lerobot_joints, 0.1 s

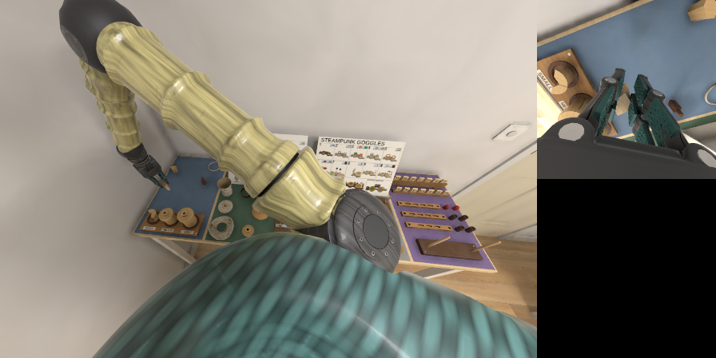R joints 116 -4 6 83 -12 -34 18, 843 -136 140, 0 -5 -100, -3 -100 5, 17. Torso joints 808. Base. Camera 98 -59 849, 38 -47 -79, -78 -63 0
{"j1.pos": 116.1, "j2.pos": -4.0, "j3.pos": 6.2, "j4.pos": 82.7, "j5.pos": -11.9, "j6.pos": -34.1, "j7.pos": 18.1, "grip.pos": 15, "t1.pos": 808.4, "forward.pos": 0.0, "left.pos": 0.0, "turn_left.pos": 0.0}

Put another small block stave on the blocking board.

{"j1.pos": 117.4, "j2.pos": -6.1, "j3.pos": 9.2, "j4.pos": 84.5, "j5.pos": -14.5, "j6.pos": -33.7, "j7.pos": 13.1, "grip.pos": 10, "t1.pos": 808.5, "forward.pos": 0.0, "left.pos": 0.0, "turn_left.pos": 0.0}
